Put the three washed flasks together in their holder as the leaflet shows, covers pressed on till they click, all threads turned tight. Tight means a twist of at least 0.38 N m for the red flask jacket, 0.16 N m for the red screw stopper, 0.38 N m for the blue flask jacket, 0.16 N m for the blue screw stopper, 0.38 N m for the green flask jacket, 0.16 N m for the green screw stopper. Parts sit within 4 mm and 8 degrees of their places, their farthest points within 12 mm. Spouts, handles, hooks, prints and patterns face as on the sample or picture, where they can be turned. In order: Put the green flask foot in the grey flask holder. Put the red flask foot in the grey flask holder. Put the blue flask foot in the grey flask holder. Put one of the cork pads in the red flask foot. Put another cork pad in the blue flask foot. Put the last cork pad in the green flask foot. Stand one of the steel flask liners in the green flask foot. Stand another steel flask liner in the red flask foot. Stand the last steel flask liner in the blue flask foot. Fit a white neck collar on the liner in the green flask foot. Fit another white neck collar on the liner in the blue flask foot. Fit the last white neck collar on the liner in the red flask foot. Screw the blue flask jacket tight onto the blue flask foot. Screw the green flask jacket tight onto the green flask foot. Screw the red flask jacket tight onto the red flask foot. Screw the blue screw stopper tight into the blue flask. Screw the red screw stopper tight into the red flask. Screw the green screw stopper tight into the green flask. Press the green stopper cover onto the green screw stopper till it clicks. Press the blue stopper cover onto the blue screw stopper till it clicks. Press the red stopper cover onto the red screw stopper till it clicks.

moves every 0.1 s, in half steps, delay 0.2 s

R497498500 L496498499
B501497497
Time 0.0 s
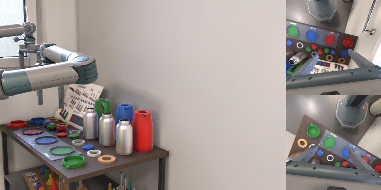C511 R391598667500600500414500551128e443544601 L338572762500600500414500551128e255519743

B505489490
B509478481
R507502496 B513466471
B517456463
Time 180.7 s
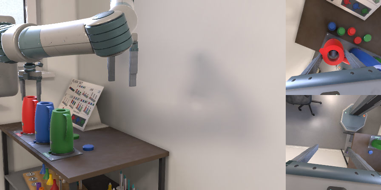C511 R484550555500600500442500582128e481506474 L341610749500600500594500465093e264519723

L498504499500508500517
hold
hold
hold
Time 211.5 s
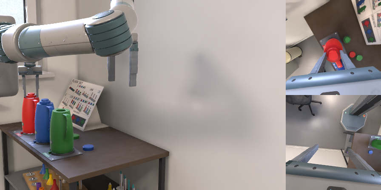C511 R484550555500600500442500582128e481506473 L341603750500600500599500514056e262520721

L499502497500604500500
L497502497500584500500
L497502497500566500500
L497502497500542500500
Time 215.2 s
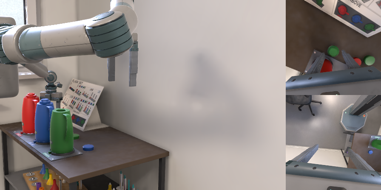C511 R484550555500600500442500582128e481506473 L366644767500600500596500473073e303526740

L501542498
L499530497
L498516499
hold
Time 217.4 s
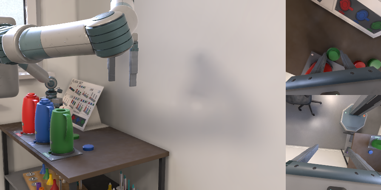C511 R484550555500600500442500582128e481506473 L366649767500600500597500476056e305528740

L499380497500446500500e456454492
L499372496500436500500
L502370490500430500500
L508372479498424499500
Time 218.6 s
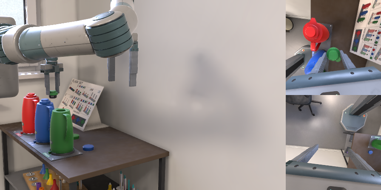C511 R484551555500600500442500582128e481506474 L374596744500600501549499587056e291513737

L547472377498408499500
L545476376498408499500e577476517
L545476378498410499500
L545476378498412499500
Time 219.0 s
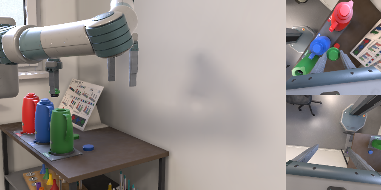C511 R484550555500600500442500582128e481506474 L383591723500600501495499600056e300510740

L547474377496412499500
L545476376496414499500
L545478376498418499500e624468505
L545484376498422499500e636466496
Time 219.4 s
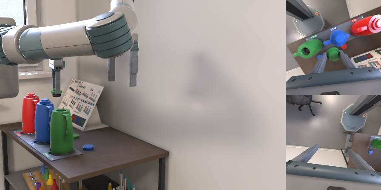C511 R484550555500600500442500582128e481506474 L391587702500600501445499584056e317506742

L547494377498426499500e645472489
L542510385498434499500e638486484
L536528400498442499500
L525540426498454499500
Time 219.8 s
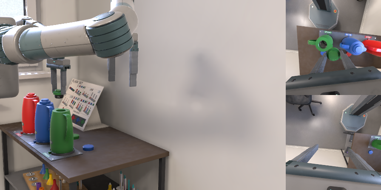C511 R484551555500600500442500582128e481506474 L399586681499600501414499552056e342501741

L515544454498466499500
L506536479499478497500
hold
hold
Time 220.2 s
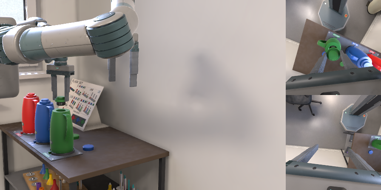C511 R485551555500600500442500582128e481506473 L403593671499600500405499531056e356504738

hold
hold
hold
hold
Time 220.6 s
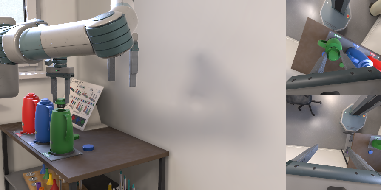C511 R484550555500600500442500582128e481506473 L403594671500600500404500529056e356505738

hold
L495500502
hold
hold
hold
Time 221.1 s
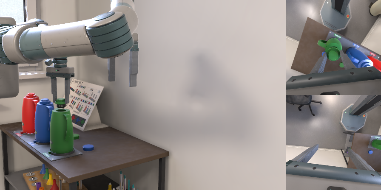C511 R484551555500600500442500582128e481506473 L403594671500600500404500529056e356505738

hold
L498510499
L498520499
L496528499
L496526499
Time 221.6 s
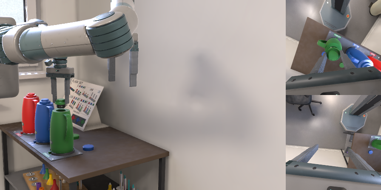C511 R484551555500600500442500582128e481506473 L403596671500600500404500529056e356507738

L496522499
L498518499
L498516499
L498512499
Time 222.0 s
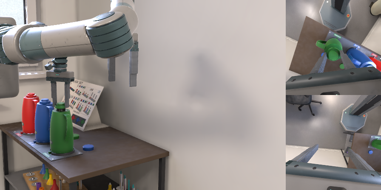C511 R484551555500600500442500582128e481506473 L403600671500600500404500529056e357510738

hold
L497502501
hold
hold
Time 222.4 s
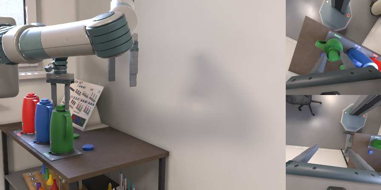C511 R484550555500600500442500582128e481506473 L403602671500600500404500529056e357511739

L498502499500544500500
L498504499500588500500e508490496
L498504499500620500500
L497504501500628500500
L498504499500630500500e508484496
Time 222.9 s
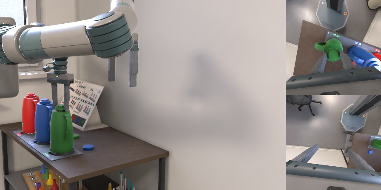C511 R484550555500600500442500582128e481506474 L403602671500600500418500557056e357510738

L497504501500630500500
L497504501500632500500
L498504499500632500500e510482495
L498504499500632500500
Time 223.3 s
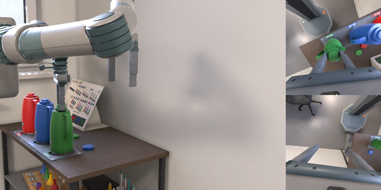C511 R484551554500600500442500582128e481506474 L403602671500600500481500598056e358507738

L498504499500630500500
L497504501500630500500e508486495
L498504499500632500500
L498504499500632500500e510478495
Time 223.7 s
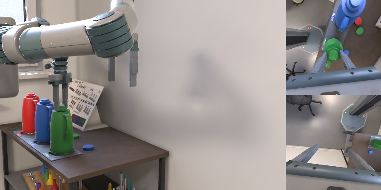C511 R484551555500600500442500582128e481506474 L403602671500600500556500583056e359504737

L498504499500632500500
L498504499500630500500
L498504499500630500500
L498504499500632500500e511482493
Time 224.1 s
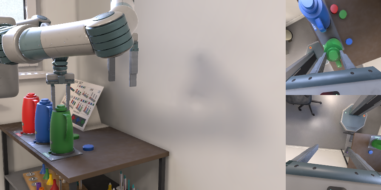C511 R484550555500600500442500582128e481506473 L403602671500600500598500519056e361500736

L498504499500632500500
L498504499500632500500
L498504499500632500500
L498504499500632500500e512482491
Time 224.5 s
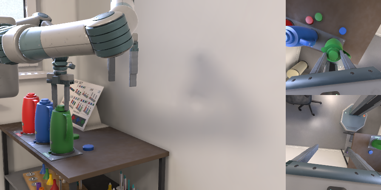C511 R484551555500600500442500582128e481506473 L403602671500600500583500444056e362497735

L498504499500630500500e502504501
L498504499500630500500
L498504499500630500500
L497504501498632499500
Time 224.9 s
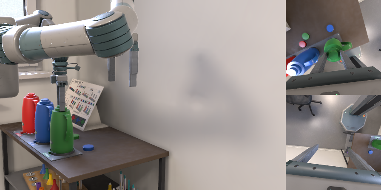C511 R484551554500600500442500582128e481506473 L403602671500600500520500402056e363496734

L498504499498624499500
L498504499500588500500
L498502499500546500500
hold
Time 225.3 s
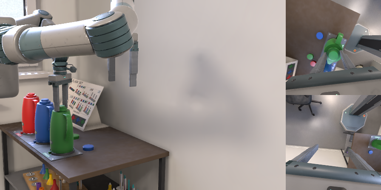C511 R484550555500600500442500582128e481506473 L403603671500600500447500415056e364494734

hold
hold
L496502499500500500517
hold
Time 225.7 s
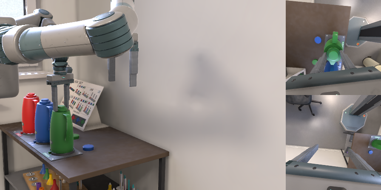C511 R484551555500600500442500582128e481506473 L403603671500600500437500422056e364493734

hold
hold
hold
L497498501500490500500
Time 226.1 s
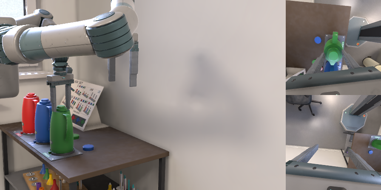C511 R485551555500600500442500582128e481506473 L403603671500600500437500422073e364494734

L497496501500474500500
L497496501500446500500
L497498501500420500500
L497498501500396500500
L497498501501378498500e491518507
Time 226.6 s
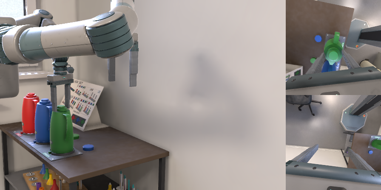C511 R485551555500600500442500582128e481506473 L403603671500600500454500411073e363495734

L498500499501368498500
L498500499501366498500
L498500499500364500500
L497498501500372500500e493518506
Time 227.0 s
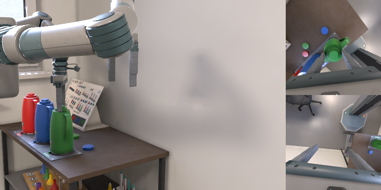C511 R484551555500600500442500582128e481506473 L403603671500600500525500403073e362499735

L496500501500410500500
L498498499500454500500
hold
L498498499
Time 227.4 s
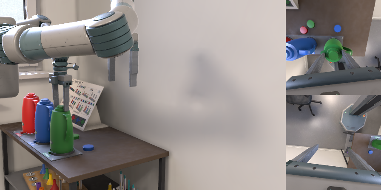C511 R484550555500600500442500582128e481506473 L403603671500600500580500440073e361501736

hold
L496500501500500500460
L496500501500500500460
L497500501501500498460
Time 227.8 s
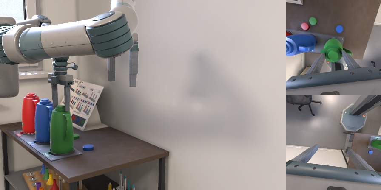C511 R485551555500600500442500582128e481506473 L403603671500600500582500442068e361501736

L498500499500500500490
L498500499500506500490
L498500499500536500490
L496500499501570498500
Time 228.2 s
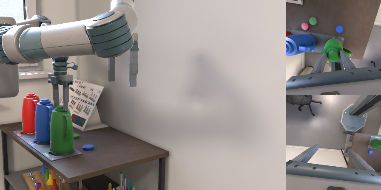C511 R484551555500600500442500582128e481506473 L403603671500600500582500442056e361501736

L496502499500594500500
L498502499500602500500e508482495
L497502501500604500500
L496502501498604499500
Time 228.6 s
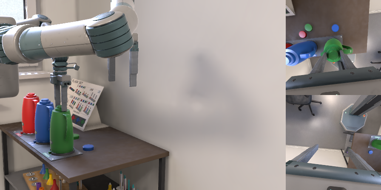C511 R484551555500600500442500582128e481506473 L403603671500600500552500415056e362499736

L496504501500602500500
L496504499500594500500
L496504501500582500500e508488495
L497504501498564499500
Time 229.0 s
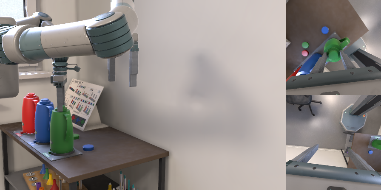C511 R485551554500600500442500582128e481506473 L403603671500600500493500400056e363497735

L497504501500542500500
L496504501500528500500
hold
hold
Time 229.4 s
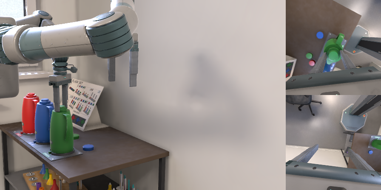C511 R484551554500600500442500582128e481506473 L403603671500600500463500407057e363495734

hold
L497502501500508500517
hold
hold
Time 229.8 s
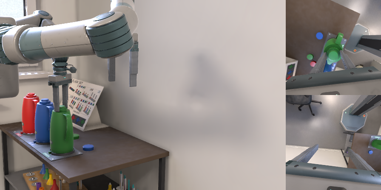C511 R485551554500600500442500582128e481506473 L403603671500600500461500408059e363495734

hold
L496490499
L496472499
L498452512500498500500
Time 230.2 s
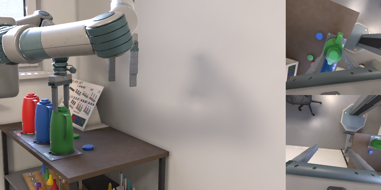C511 R484551555500600500442500582128e481506473 L403604671500600500458500409073e363495734

L500438534500494500500
L501446566500486500500
L503466597500480500500e400510529
L502490622500474500500
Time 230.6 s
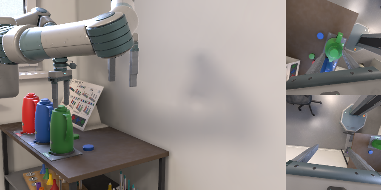C511 R485551554500600500442500582128e481506473 L403595674500600500460500408073e355489735

L502506633500470500500
L504516636500468500500e415548522
L505524632500466500500e427552518
L504536629502464501500e448552513
